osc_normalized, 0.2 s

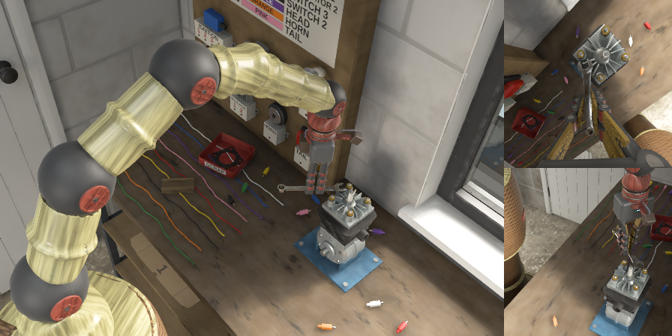R 592 -344 259, 1 0 -100, -94 -34 -1, 13. Base. Camera -340 -479 1306, 65 21 -73, 32 -95 2

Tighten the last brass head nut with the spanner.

[0.012, -0.023, 0.000, 0.001, 0.015, 0.014, 1.00, 0.000, 0.000, 0.000]
